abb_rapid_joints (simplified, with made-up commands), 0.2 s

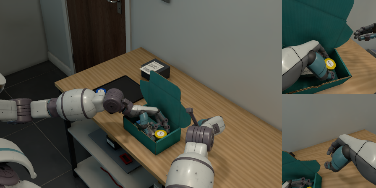R joints 80 52 -43 98 58 -46 74, 888 -236 173, 27 72 -64, 94 -35 0, 29, tips 21 33 153, 30 83 154, 6 83 155. L joints 74 29 -49 96 51 -45 62, 816 -68 47, -3 -76 -65, -100 4 0, 40, tips 21 -17 154, 21 -99 155, 9 -54 90. Torso joints 373. Base. Camera -7 -922 1153, 51 61 -60, 77 -64 0
T_ROB_R: MoveAbsJ [80.0,52.0,-43.1,98.0,57.7,-45.5,73.9], v10, fine, tool0;
T_ROB_R: g_MoveTo 29.5;
T_ROB_R: Set_thumb [21.1,33.2,152.9];
T_ROB_R: Set_index [29.7,83.1,154.4];
T_ROB_R: Set_middle [5.8,83.1,154.7];
T_ROB_L: MoveAbsJ [74.1,28.7,-49.1,96.1,50.8,-45.3,62.0], v10, fine, tool0;
T_ROB_L: g_MoveTo 39.5;
T_ROB_L: Set_thumb [21.2,-16.7,153.6];
T_ROB_L: Set_index [21.4,-99.4,155.0];
T_ROB_L: Set_middle [8.8,-53.9,90.4];
Set_torso [373.1];
Set_base [0.0,0.0,0.0];

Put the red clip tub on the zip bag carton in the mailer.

T_ROB_R: g_MoveTo 29.7;
T_ROB_R: Set_thumb [20.6,32.7,153.1];
T_ROB_R: Set_index [29.7,83.3,154.5];
T_ROB_R: Set_middle [6.0,83.0,155.1];
T_ROB_L: MoveAbsJ [74.1,28.8,-49.1,96.2,50.9,-45.5,62.0], v10, fine, tool0;
T_ROB_L: g_MoveTo 39.7;
T_ROB_L: Set_thumb [21.1,-16.9,153.6];
T_ROB_L: Set_index [21.4,-99.1,155.0];
T_ROB_L: Set_middle [8.8,-53.9,92.1];
Set_base [-0.1,-0.1,0.0];
